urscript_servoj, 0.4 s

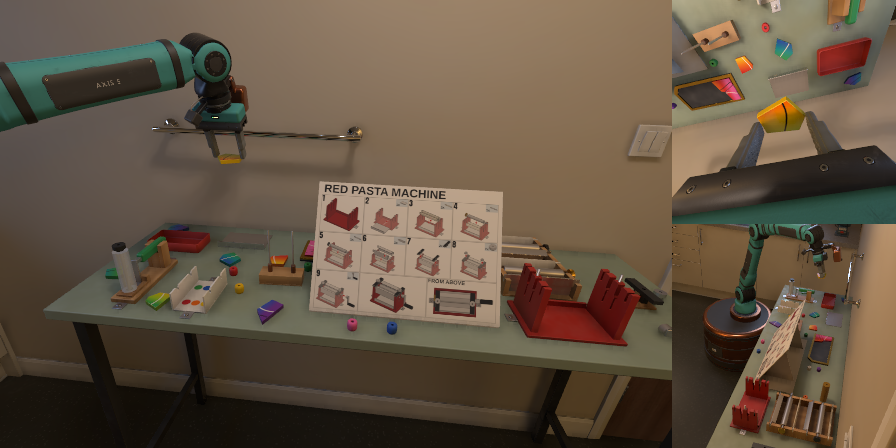R joints 64 13 66 13 86 -40, 443 -663 1151, 32 -13 -94, 39 92 0, 59. Base. Camera -455 -662 1343, 87 -28 -41, -29 -96 3
servoj([1.1133, 0.2206, 1.1475, 0.2281, 1.5037, -0.6971])
rq_move(118)
set_base([0.000, 0.000, 0.0000])

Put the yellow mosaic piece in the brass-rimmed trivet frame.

servoj([1.1184, 0.2174, 1.2008, 0.1609, 1.4054, -0.5399])
rq_move(126)
